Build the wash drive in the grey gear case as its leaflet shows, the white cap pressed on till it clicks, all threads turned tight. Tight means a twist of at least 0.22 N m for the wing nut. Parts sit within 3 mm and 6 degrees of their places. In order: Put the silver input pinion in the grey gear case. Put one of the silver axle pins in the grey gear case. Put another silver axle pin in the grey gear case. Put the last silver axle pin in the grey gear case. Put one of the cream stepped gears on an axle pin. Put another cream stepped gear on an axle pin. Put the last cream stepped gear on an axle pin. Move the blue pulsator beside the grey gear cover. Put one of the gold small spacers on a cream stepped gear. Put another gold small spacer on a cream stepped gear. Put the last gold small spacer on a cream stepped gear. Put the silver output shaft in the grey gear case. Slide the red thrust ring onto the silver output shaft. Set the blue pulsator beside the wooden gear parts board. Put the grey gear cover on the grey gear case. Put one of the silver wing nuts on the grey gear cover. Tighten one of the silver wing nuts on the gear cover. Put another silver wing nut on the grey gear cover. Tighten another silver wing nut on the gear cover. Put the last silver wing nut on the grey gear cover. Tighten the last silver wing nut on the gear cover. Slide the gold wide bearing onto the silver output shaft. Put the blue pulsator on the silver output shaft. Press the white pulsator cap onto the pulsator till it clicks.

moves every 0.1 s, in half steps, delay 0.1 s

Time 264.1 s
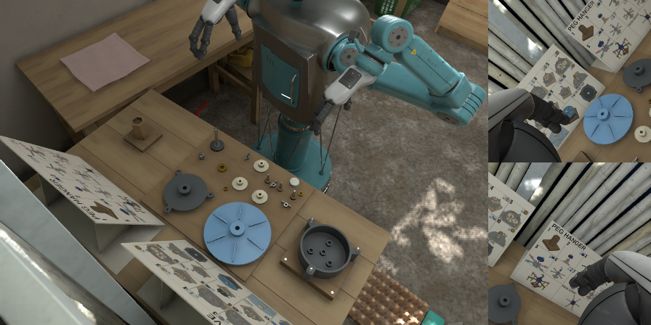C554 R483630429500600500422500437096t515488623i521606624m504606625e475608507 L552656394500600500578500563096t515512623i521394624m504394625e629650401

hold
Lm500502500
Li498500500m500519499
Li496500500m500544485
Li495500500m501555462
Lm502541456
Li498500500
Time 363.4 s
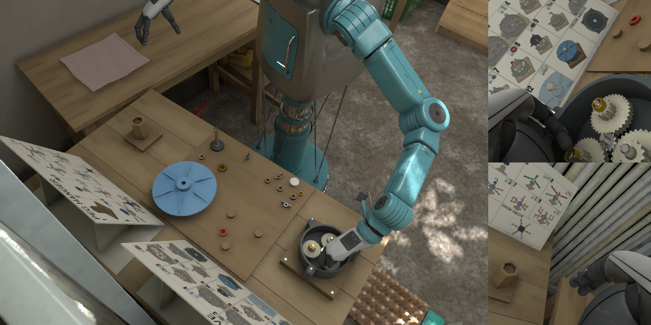C554 R433666491500600500412500453096t515488623i521606624m504606625e445606575 L558726329496600492588507546006t518469606i518440609m507455563e616667403

L501452506500504500500t499503500m500502507
L494442529503514500500m500502507e523476506
L487446557503526500500m500500506e528478513
L483466574501534498500m500499505e525492521
L483488580501538498500
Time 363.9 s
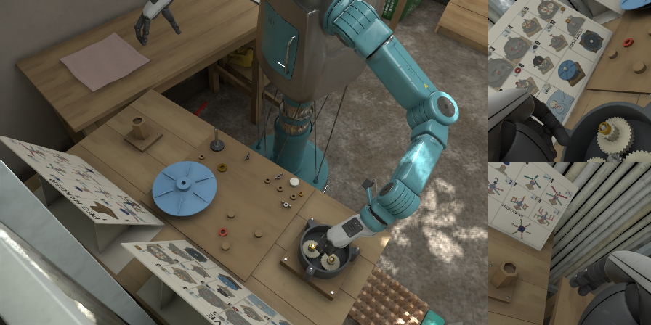C554 R433666491500600500412500453096t515488623i521606624m504606625e445606575 L556714335496600493593507537012t517473607i517434608m507457570e621662404

L483504582504538498500
L482512584504538498500
L482518584504538498500
L483524582503538500500
L483530582504538501500
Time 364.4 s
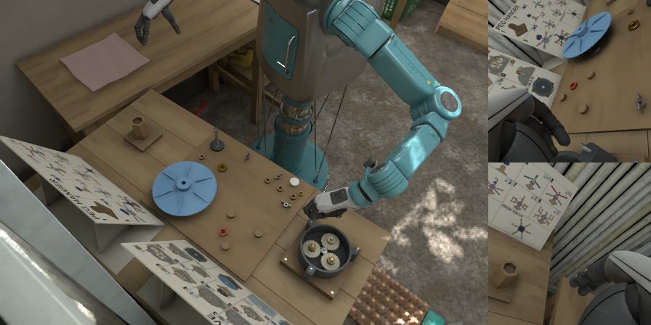C554 R433666491500600500412500453096t515488623i521606624m504606625e445606575 L552714357496600496600504503012t517473607i517434608m507456574e625664410

L482534581504540498500e503502505
L480540583504538498500e502500501
L482548581503538500500
L484556572503534500500
L487558559503528500500
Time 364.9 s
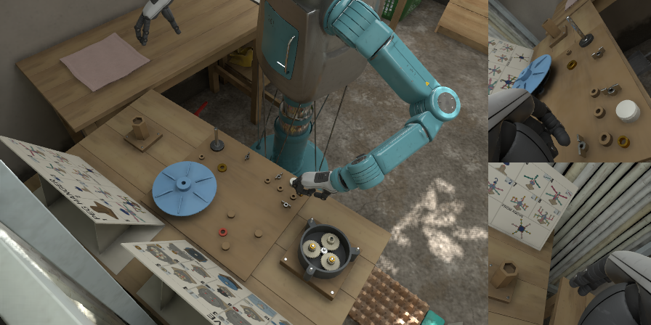C554 R433666491500600500412500453096t515488623i521606624m504606625e445606575 L547725380496600500594504467012t517473607i517434608m507456574e625666412

L492554538503518500500
L496544520
L499524507500502500500
hold
L500500500
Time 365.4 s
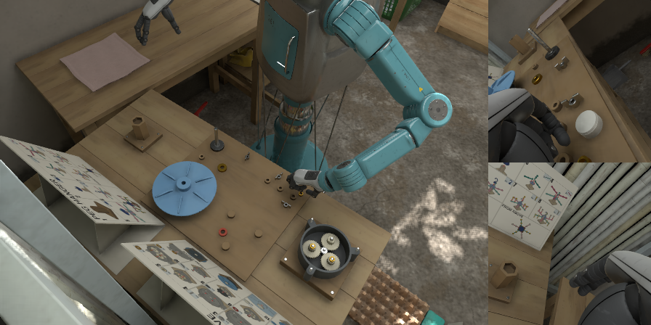C554 R433666491500600500412500453096t515488623i521606624m504606625e445606575 L545737389497600502589504454012t517473607i517434608m507456574e623670412

hold
L500502500
L500514497
L501526496
L500528497
L500524500
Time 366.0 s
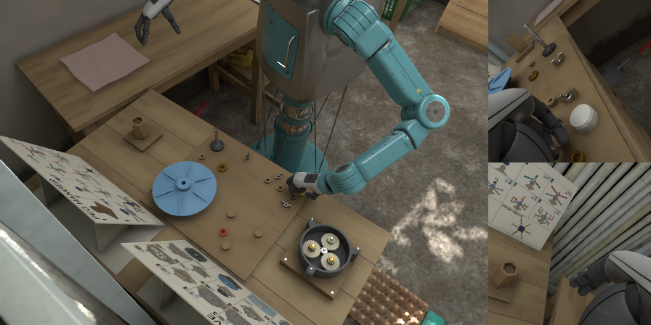C554 R433666491500600500412500453096t515488623i521606624m504606625e445606575 L545741389497600502589504454012t517473607i517434608m507456574e622672412

L500514500
hold
L500502500
hold
Lt500497500i500503500
Lt500495500i500505500
hold
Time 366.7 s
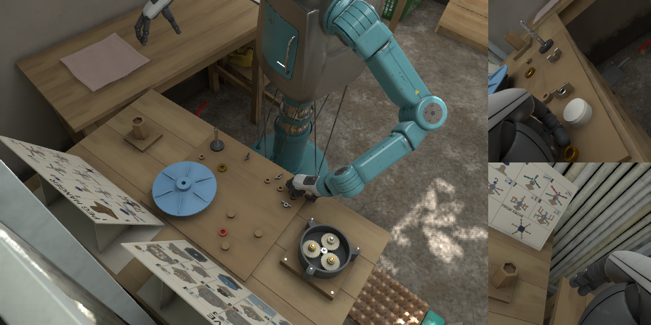C554 R433666491500600500412500453096t515488623i521606624m504606625e445606575 L545743389497600502589504454010t517471606i517435608m507456574e621673413

Li500505500
Li500505500
Lt500499500i500505500
Lt500502500i500501500
Lt500500499i500501499m500500499
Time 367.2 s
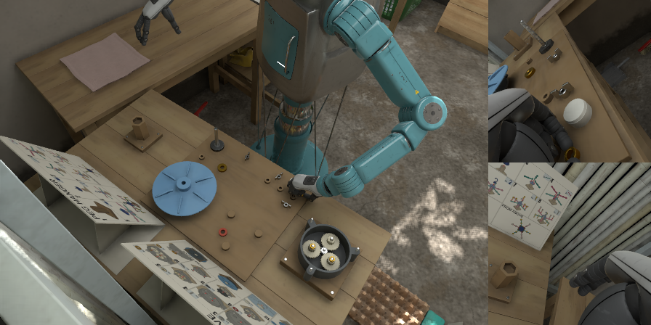C554 R433666491500600500412500453096t515488623i521606624m504606625e445606575 L545743389497600502589504454004t517468606i518441608m507456574e621673413

Lt501497498i501503498m500500497
hold
Lt501496499i501504499m500500497
Lm500500497
Lm500500497
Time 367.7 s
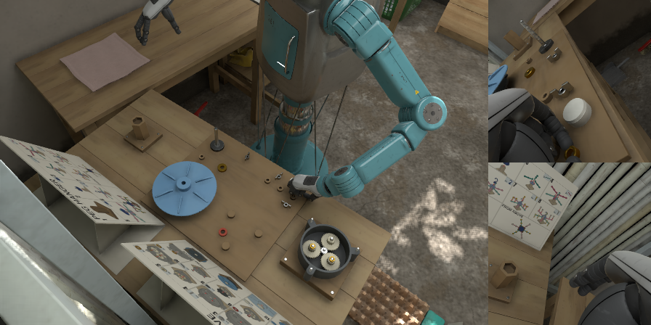C554 R433666491500600500412500453096t515488623i521606624m504606625e445606575 L545743389497600502589504454002t518467605i519442608m507456570e621673413

L500498500i500504498m500500497
L501482498m500500497
L501462493500502500500
L507448472500506500500m500500497
L515442450500508500500
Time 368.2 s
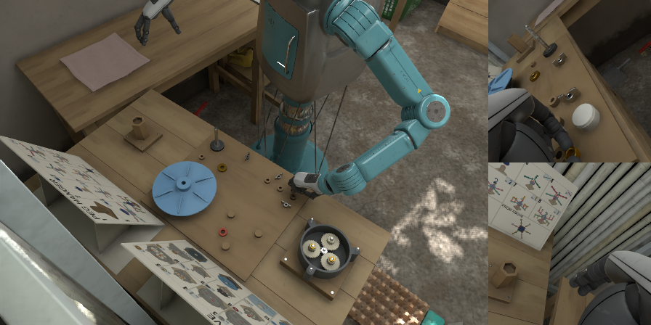C554 R433666491500600500412500453096t515488623i521606624m504606625e445606575 L545738388497600502588504453002t518466606i518442608m507456566e622671412

L521444431500512500500
L524446421500514500500m500499498
L526452415501514498500
L526458412501514498500
L526464410500516500500
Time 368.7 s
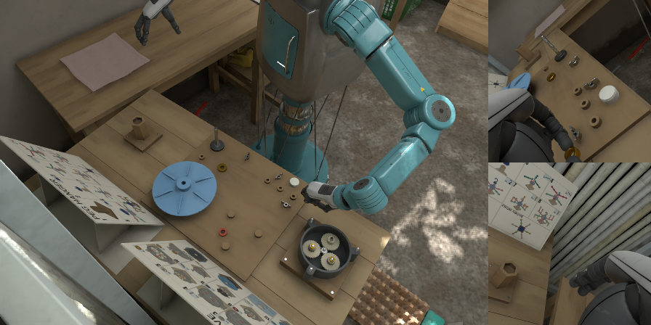C554 R433666491500600500412500453096t515488623i521606624m504606625e445606575 L552723368497600503582504443003t518466606i518442608m507455563e618664402

L528470411498516499500e451458443
L525482420498512499500e447462448
L522492430498510499500e443472455
L517508449498508499500e448494469
L511520468e459510484
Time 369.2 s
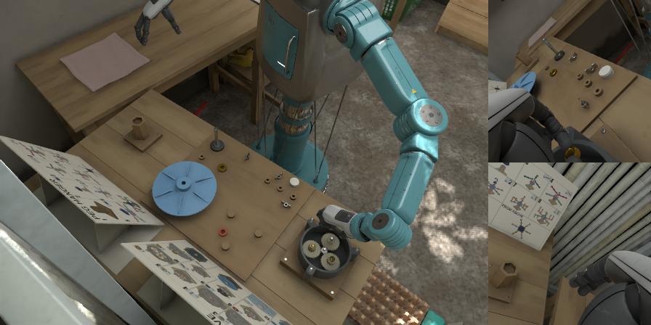C554 R433666491500600500412500453096t515488623i521606624m504606625e445606575 L558718346497600503575505433003t518466606i518442608m507455562e604655388

L504520485498502499500
hold
hold
hold
hold
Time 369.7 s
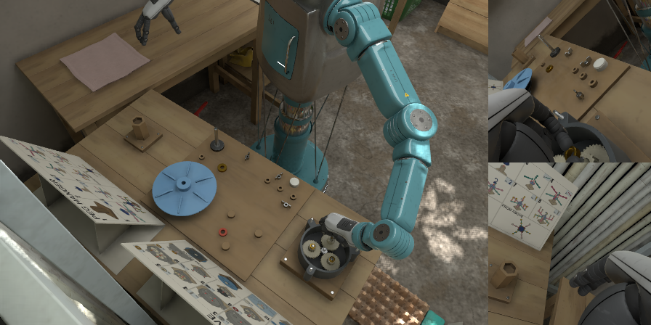C554 R433666491500600500412500453096t515488623i521606624m504606625e445606575 L559721344497600503573504432003t518466606i518442608m507455562e598657386

L498504499
L497506500
L497508500
L498510499
L500510500
L500510500
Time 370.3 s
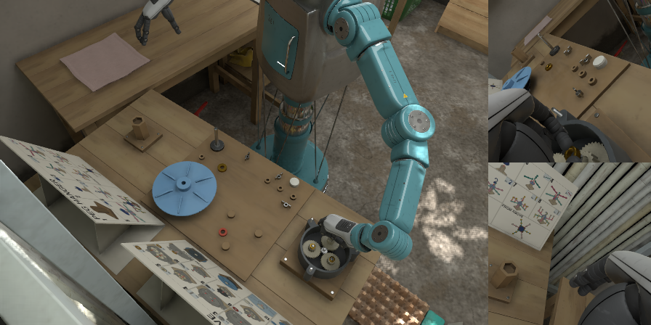C554 R433666491500600500412500453096t515488623i521606624m504606625e445606575 L559723343497600503574504432003t518466606i518442608m507455562e597658386

L500510500
L500510500
L500510500
L500510500
hold
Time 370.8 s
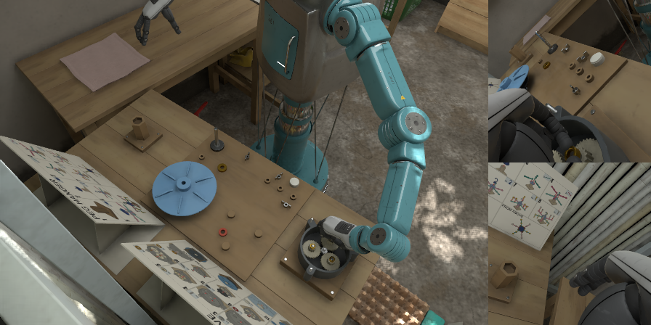C554 R433666491500600500412500453096t515488623i521606624m504606625e445606575 L559725343497600503574504432003t518466606i518442608m507455562e596659386

hold
hold
Lt500498499i501503499
Lt500499500i500501500
L500498500t500501500i500499500
Lt500502500i500498500
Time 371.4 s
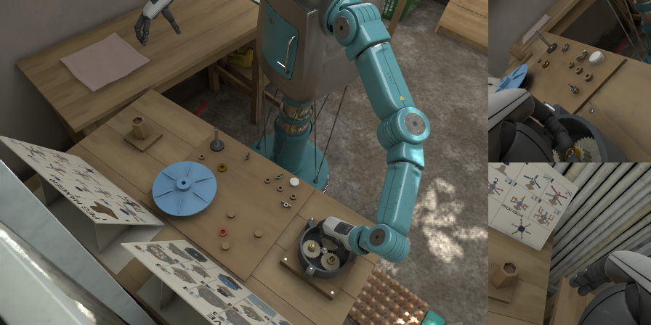C554 R433666491500600500412500453096t515488623i521606624m504606625e445606575 L559726343498600503574504432003t518466606i518441608m507455562e595660386

L500496500t500503500i500498499
L500492500t500503501i500498500
L500472500t500507501i499492499m500501503
L495454506t499505501i499493500m500501506
L475452526502496501500t499504500m500500507e541482511
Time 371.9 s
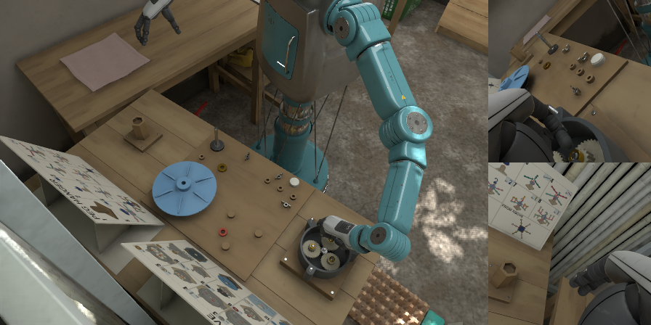C554 R433666491500600500412500453096t515488623i521606624m504606625e445606575 L559723343498600503574504432010t518471607i518437608m507456563e597658386

L456458549502492501500t499501499m500500506e550494521
L442468566502490501500m500500506e548500524
L434478575502490501500e538506524
L431484580503492503500e525512521
L429488579503492503500e516514516
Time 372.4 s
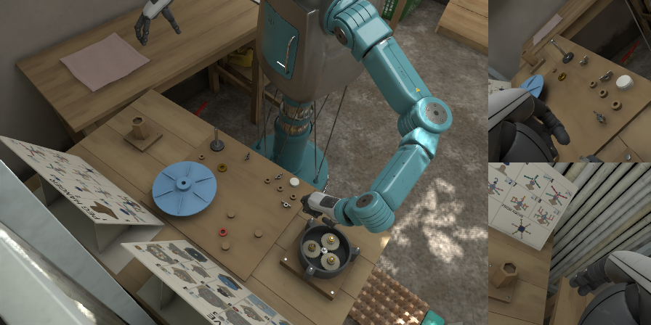C554 R433666491500600500412500453096t515488623i521606624m504606625e445606575 L547713357497600503578504437015t517475606i517432608m507456573e608656391

L429492579502492501500e507514511
L429496579500494503500e500506503
L428496580502494504500e493502496
L428498580503494503500
L429498579502496501500
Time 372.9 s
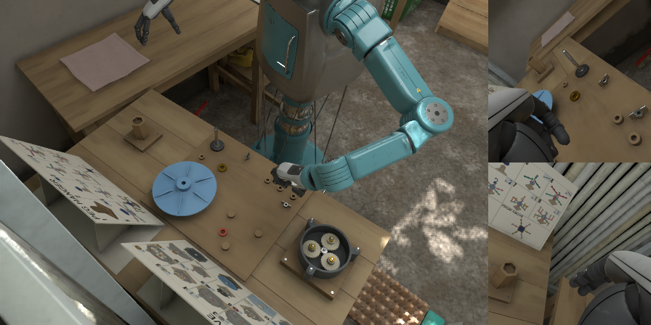C554 R433666491500600500412500453096t515488623i521606624m504606625e445606575 L528711379496600503582505442015t517475606i517432608m507456574e610657392

L429500579500496503500
L427500578
L426500579502498501500
L426502579
L426504579499498502500
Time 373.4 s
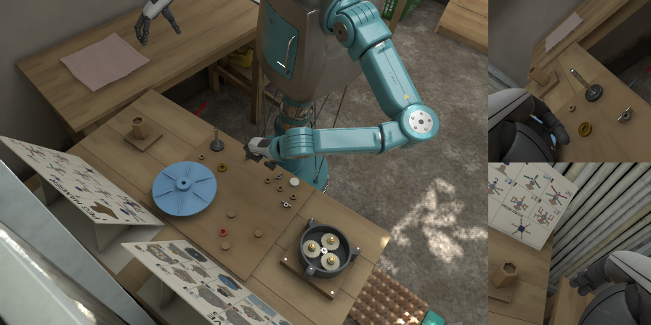C554 R433666491500600500412500453096t515488623i521606624m504606625e445606575 L509711400496600504583505445015t517475606i517432608m507456574e600661389

L426506579
L429506579
L429508579
L430510577
L434512573e424550541
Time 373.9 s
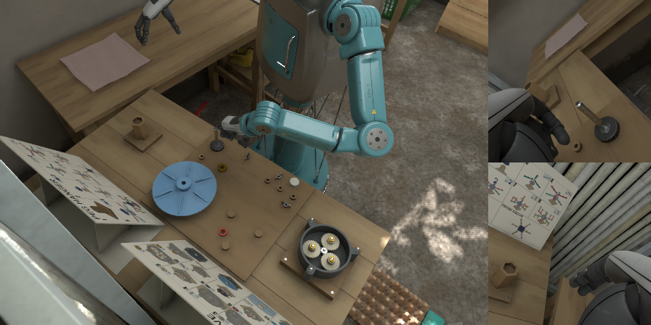C554 R433666491500600500412500453096t515488623i521606624m504606625e445606575 L489712422496600503584505446015t517475606i517432608m507456574e579678393

L443514565
L456518549
L472520531
L486514517
hold
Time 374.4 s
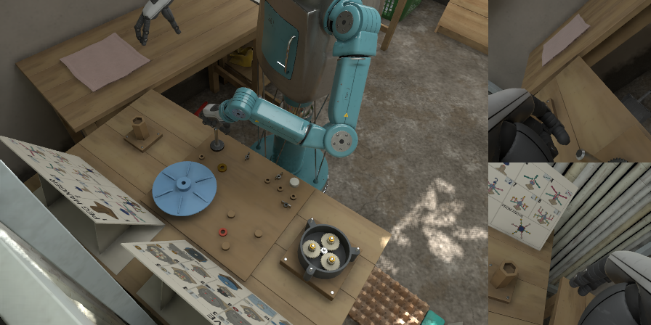C554 R433666491500600500412500453096t515488623i521606624m504606625e445606575 L476717437496600503584505446015t517475606i517432608m507456574e564687402

hold
hold
L501512498t500496500i500504500
L501524498t500495500i500505500
L501526498t501496500i501505500
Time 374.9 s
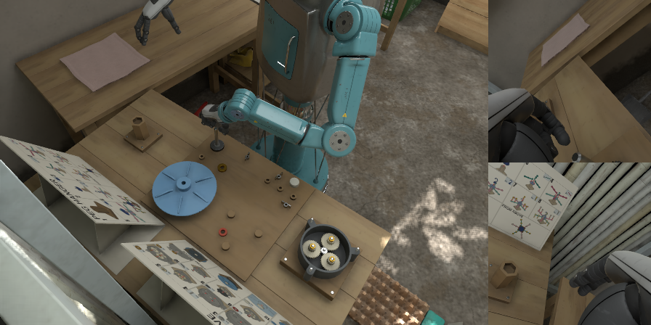C554 R433666491500600500412500453096t515488623i521606624m504606625e445606575 L475719438495600503584506446013t517473606i517434608m507456574e563688403

L500520500t501497500i501505500
L500512500i501505500
Lt500498500i500505500
Lt500497500i500505500
Lt500497500i499500500
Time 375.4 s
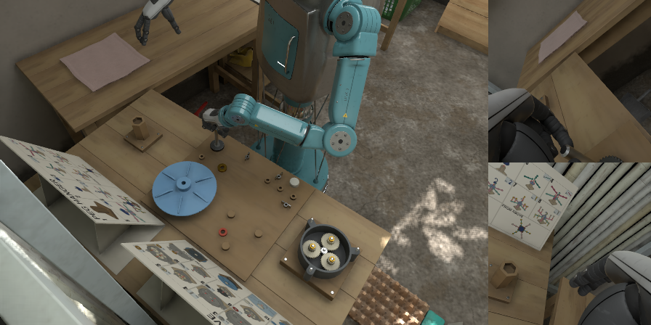C554 R433666491500600500412500453096t515488623i521606624m504606625e445606575 L475723438495600503584506446004t518468606i518441608m507456574e565689404

Lt500496500i500499500
Lt500501499i500502499
Lt500499499i501505498m500500499
Lt500497498i501507497m500500497
Lt500495498
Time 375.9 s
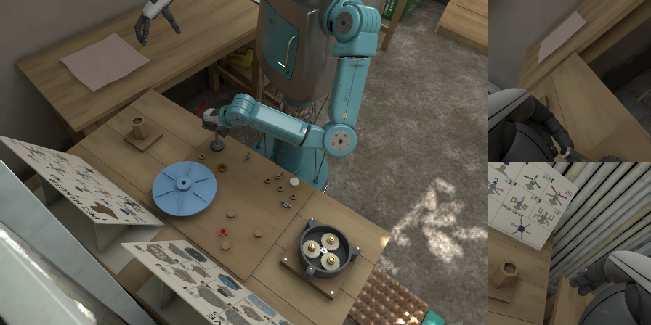C554 R433666491500600500412500453096t515488623i521606624m504606625e445606575 L475723438495600503584506446002t518467606i518443608m507456573e565689404

Lt501495498i501505498m500500497
L501496498t501495498m500500497
L503480497t501495498i501506498m500500497
L506462490t500494497i501506497m500500497
L525454466m500500497
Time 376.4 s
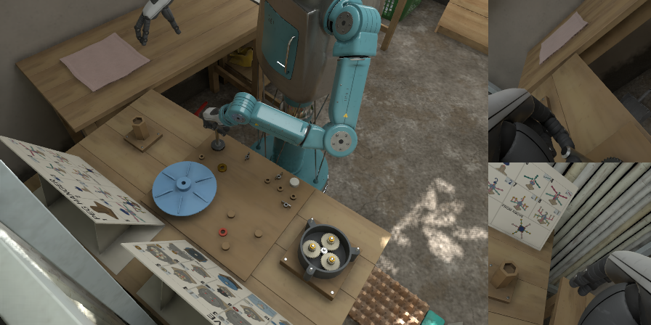C554 R433666491500600500412500453096t515488623i521606624m504606625e445606575 L476720437495600503584506446001t518466606i519444608m507456568e565688404

L546456442
L559460427i501506497m500500497
L561464421501498498500
L562468419
L562470419500498500500m500499498
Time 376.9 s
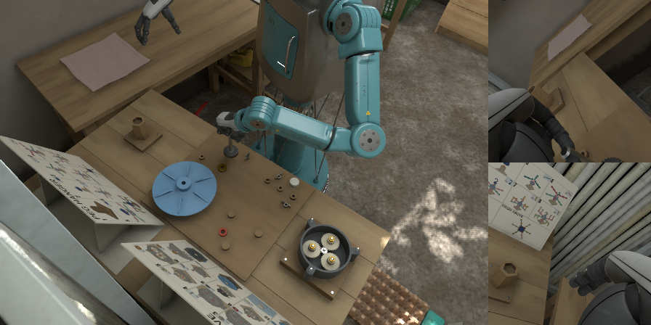C554 R433666491500600500412500452096t515488623i521606624m504606625e445606575 L489709420495600503584506447001t518466606i518444608m507456564e577678394

L562470419500496500500
L564472418501494498500e572436482
L565476416501492498500e569432490
L565476419500492500500e566428495
L564476418498490499500e559444505
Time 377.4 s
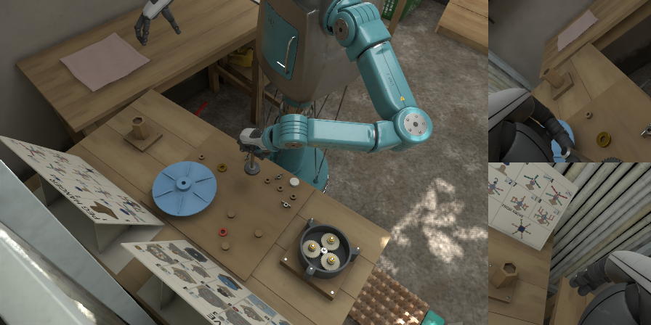C554 R433666491500600500412500452096t515488623i521606624m504606625e445606575 L506702397495600504587507451001t518466606i518444608m507455562e597661388

L564476418498486499500e550482518
L564478418498482499500
L565482416500480497500
L566482415501478498500
L568484416500474500500
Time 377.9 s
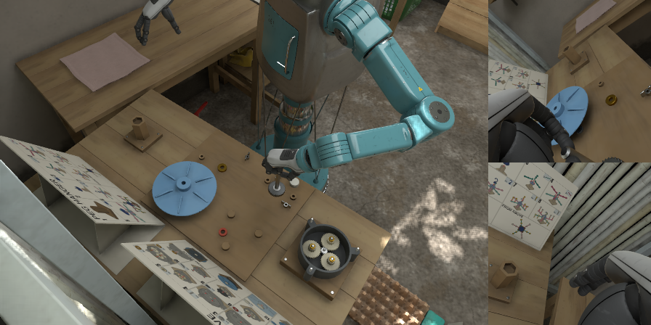C554 R433666491500600500412500453096t515488623i521606624m504606625e445606575 L523696375494600503593507464001t517466606i518444608m507455562e610657393

L568488416498468499500
L566492417500466497500
L562496419500464497500e514502512
L557500425500462497500e512500510
L555504431500460497500e509504511
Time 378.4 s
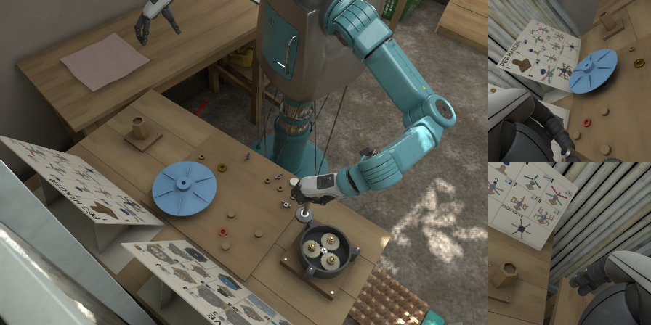C554 R433666491500600500412500453096t515488623i521606624m504606625e445606575 L541693353493600501600507493001t517466606i518444608m507455562e615661398

L551510439498462499500e506506508
L545520443498462499500
L539528450498464499500
L528534466500476500500
L514534483500488500500
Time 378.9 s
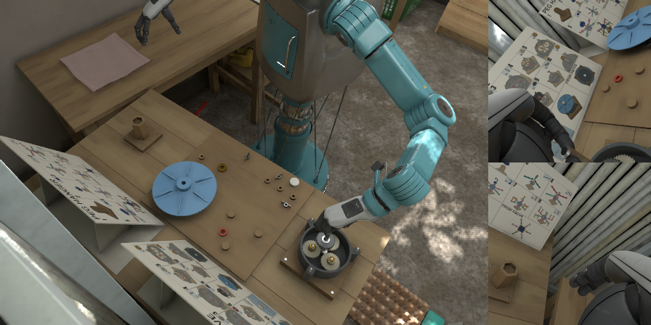C554 R433666491500600500412500453096t515488623i521606624m504606625e445606575 L553698337494600498596506526001t517466606i518444608m507455562e617662401

L505522494
L501508498498498499500
Lt501494497
hold
hold
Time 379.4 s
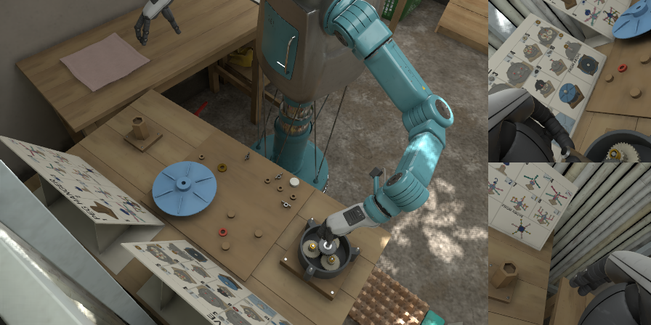C554 R433666491500600500412500453096t515488623i521606624m504606625e445606575 L554702336494600498595506530001t517466606i518444608m507455562e617664402

L499502504
L498506506
L499508504
L499508502
L499508502
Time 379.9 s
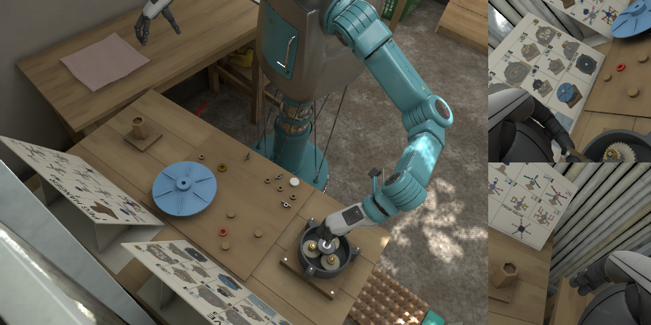C554 R433666491500600500412500453096t515488623i521606624m504606625e445606575 L554704337494600498595506530001t518466606i518444608m507455562e617665402

L500508500
L500510500
L500510500
L500508500
L500508500
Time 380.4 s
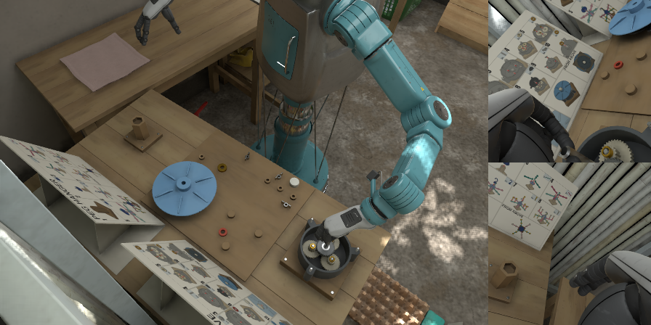C554 R433666491500600500412500453096t515488623i521606624m504606625e445606575 L554707337494600498595506530001t518466606i518444608m507455562e617666403

L500508500
L500508500
Lt501495498
hold
hold
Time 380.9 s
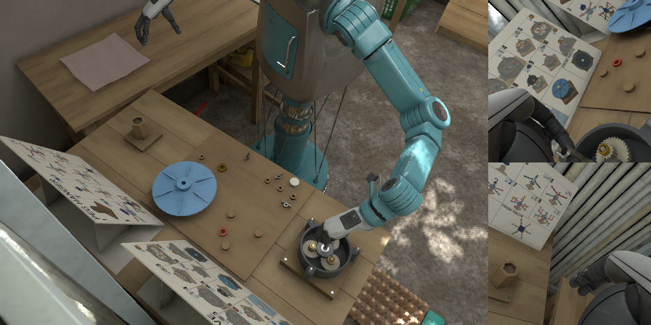C554 R433666491500600500412500453096t515488623i521606624m504606625e445606575 L554709337494600498595506530001t518466606i518444608m507455562e617667403

Lt501497499i501504498
Lt500499500i500501500
Lt500501500i500499500
Lt500502500i500498500
L500496500t500502499i500498499
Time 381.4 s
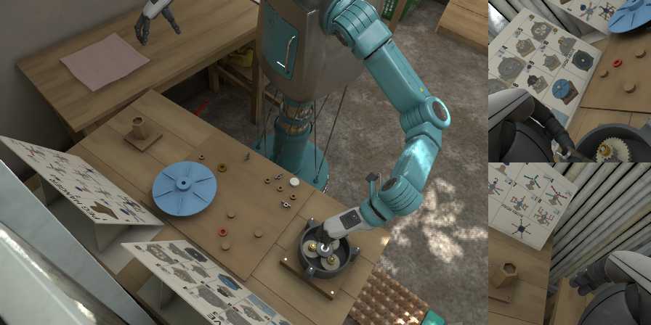C554 R433666491500600500412500453096t515488623i521606624m504606625e445606575 L554709337494600498595506530003t518467607i518443609m507455562e617667403

L500490500t500503499i500497499
L500472500t499507499i499491499m500501504
L497454503t498511501i498487500m500502507
L482440506t499508502m500502508
L465442510t499504500i499494500m499500506
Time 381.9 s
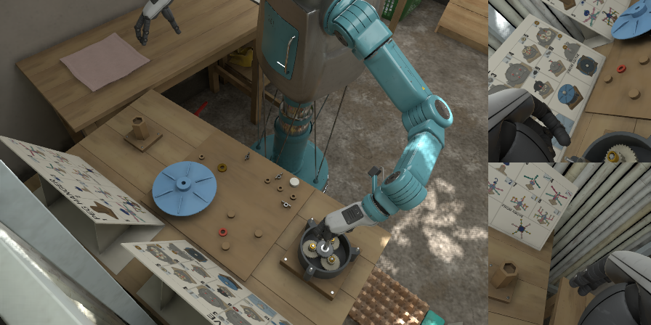C554 R433666491500600500412500453096t515488623i521606624m504606625e445606575 L553701337494600498595506530017t517477607i517431608m507457568e617665402

L436474517t500500499m499499505e491478480
L414512525503500500500
L407534527504500501500
L409542525503500503500m500500501
L409548525505498504500
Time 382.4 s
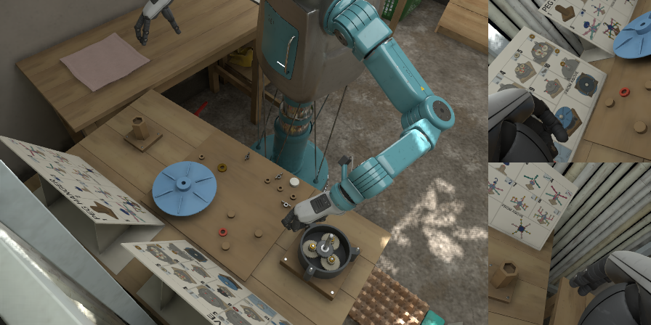C554 R433666491500600500412500453096t515488623i521606624m504606625e445606575 L533700343495600500595505530021t517478606i517428608m506456574e613660396

L409550525509498505500
L413554523512498505500
L415556520515498507500
L415558520518496510500
L414558522521496509500
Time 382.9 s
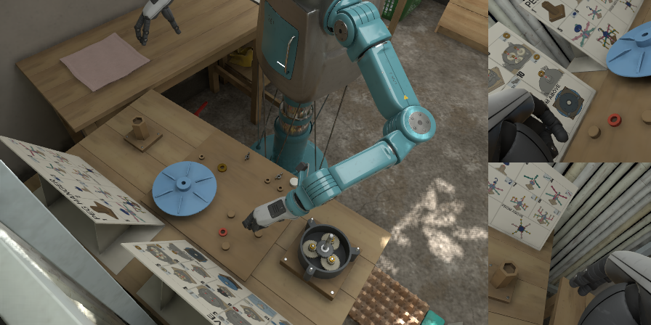C554 R433666491500600500412500453096t515488623i521606624m504606625e445606575 L510714350491599510594505532021t517478606i517428608m506456574e600661389

L414560522526496509500
L418562520528496510500
L428560518528496510500
L439556514526496509500
L458548509520496507500
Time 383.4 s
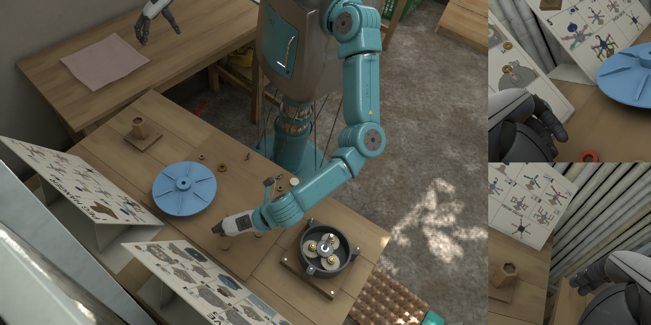C554 R433666491500600500412500453096t515488623i521606624m504606625e445606575 L489730356482592535593504537021t517478606i517428608m506456574e576676392

L476538506513496506500
L490522502
hold
L498500499
hold
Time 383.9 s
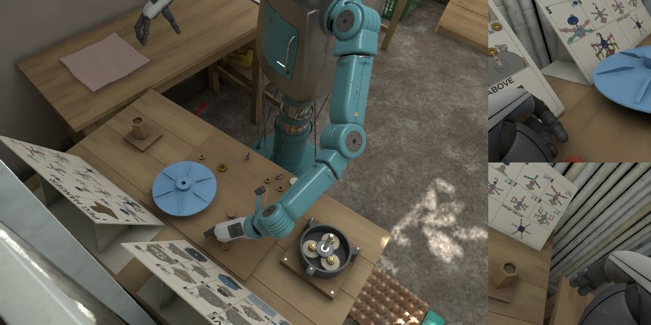C554 R433666491500600500412500452096t515488623i521606624m504606625e445606575 L484737357478588542592504539021t517478606i517428608m506456574e565679395

L500502500
L500512500
L500524500
L500526500
L500522500
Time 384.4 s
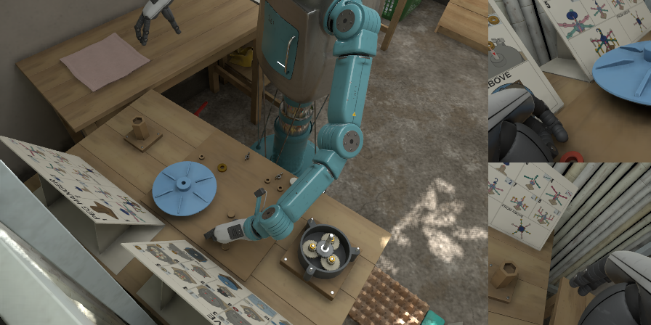C554 R433666491500600500412500453096t515488623i521606624m504606625e445606575 L484740357478588542592504539021t517478606i517428608m506456574e563680395

L500512500
L500504500
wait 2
Lt500498500i500503499
Lt501495501i501505500
Lt501496500i501505500
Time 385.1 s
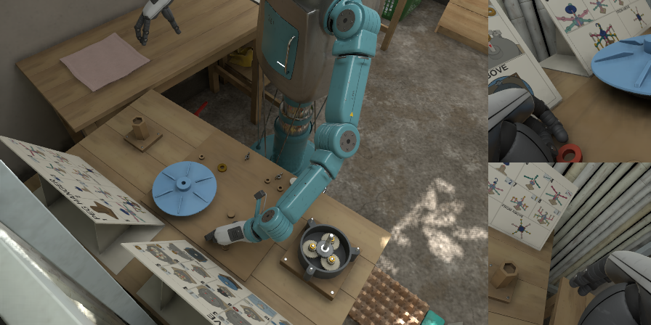C554 R433666491500600500412500453096t515488623i521606624m504606625e445606575 L484742357478588542592504539019t517477606i517429608m506456574e561680396

Lt500497500i500505500
Lt500498500i500505500
Li500505500
Li500501500
Lt500500499i500501499
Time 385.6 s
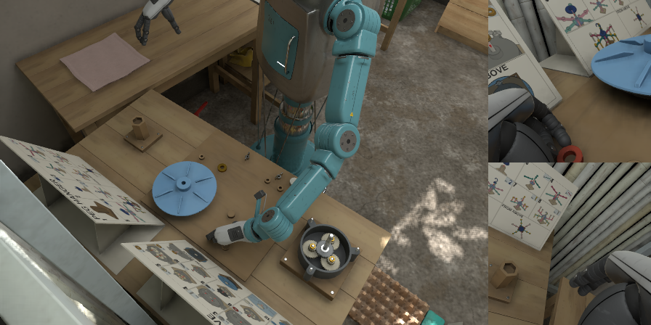C554 R433666491500600500412500453096t515488623i521606624m504606625e445606575 L484742357478588542592504539012t517473607i517436608m506456574e561680396

Lt500498498i501503498m500500497
Lt500497498i501504498
Lt500496499i501505498m500500497
Lm500500497
Lt500496499i500506498m500500497
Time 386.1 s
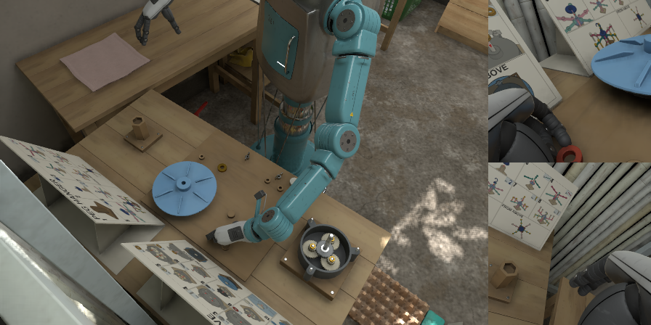C554 R433666491500600500412500453096t515488623i521606624m504606625e445606575 L484742357479588542592504539011t517472606i518436607m506456571e561680396

Lm500500497
Li501506498m500500497
L500498500m500500497
L504482498m500500497
L512464495
